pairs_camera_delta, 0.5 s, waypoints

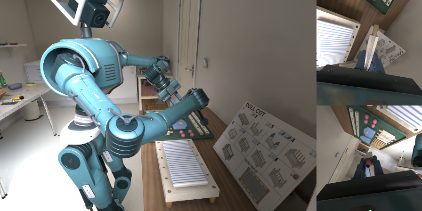R 128 13 822, -4 16 99, -73 67 -14, 22. L 112 2 859, 65 74 14, 73 -67 14, 21. Base. Camera 1352, 0 -94 -35

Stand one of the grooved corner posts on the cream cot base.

R: position x=+0 y=+0 z=+0 rotation rx=+0.0 ry=+0.0 rz=+0.0 grip=-22 | L: position x=+0 y=+0 z=+0 rotation rx=+0.1 ry=+0.1 rz=+0.0 grip=+17 | base forward=+0 left=+0 turn_left=+0.0
